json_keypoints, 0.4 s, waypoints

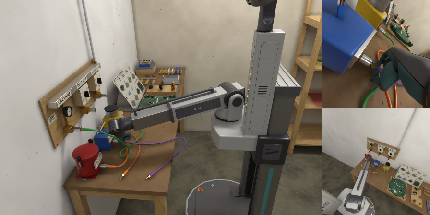R 683 113 21, 1 0 -100, -5 -100 0, 0, tips 17 37 103, 19 59 104, 7 32 71, -8 29 65, -17 31 57. Base. Camera 216 1264 925, 16 -86 -48, -99 -15 -6
{"arm": {"points": [681.2, 112.6, 140.9, 683.4, 123.0, 20.9, 682.5, 103.0, 20.8], "thumb": [17.1, 37.3, 103.5], "index": [18.8, 58.9, 103.7], "middle": [7.1, 32.3, 70.8], "ring": [-7.5, 29.0, 64.9], "little": [-16.5, 31.0, 57.0]}, "base": [0.0, 0.0, 0.000]}

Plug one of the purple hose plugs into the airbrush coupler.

{"arm": {"points": [693.2, 116.8, 141.0, 694.3, 126.9, 21.1, 693.7, 106.9, 21.0], "thumb": [22.1, 61.9, 84.3], "index": [24.7, 36.1, 84.3], "middle": [7.0, 32.8, 70.6], "ring": [-8.0, 29.5, 63.3], "little": [-16.5, 30.7, 57.6]}, "base": [0.0, -0.1, 0.000]}
